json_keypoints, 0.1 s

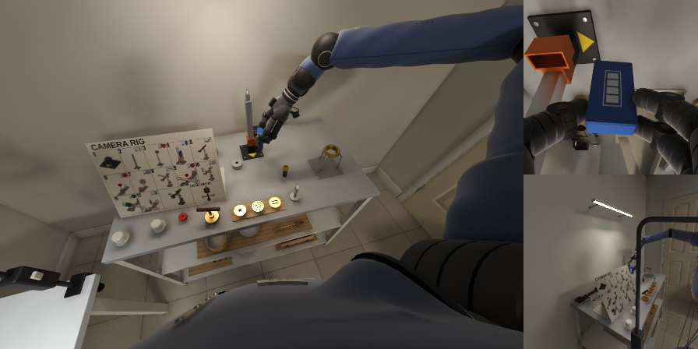R 714 -151 184, 6 55 -83, -99 12 1, 39, tips 0 -31 176, 15 31 178, -15 31 178. Base. Camera 129 -23 658, 61 -13 -78, -22 -98 0
{"arm": {"points": [706.2, -217.4, 283.9, 743.0, -154.5, 184.0, 684.0, -147.4, 184.4], "thumb": [0.0, -30.8, 176.0], "index": [15.2, 31.1, 177.6], "middle": [-15.2, 31.1, 177.9]}, "base": [0.0, 0.0, 0.000]}

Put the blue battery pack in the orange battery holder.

{"arm": {"points": [753.8, -228.5, 291.8, 778.3, -163.4, 191.6, 733.5, -161.9, 191.6], "thumb": [0.0, -4.1, 166.2], "index": [15.2, 9.2, 170.7], "middle": [-15.2, 9.2, 171.0]}, "base": [-0.1, -0.1, 0.000]}
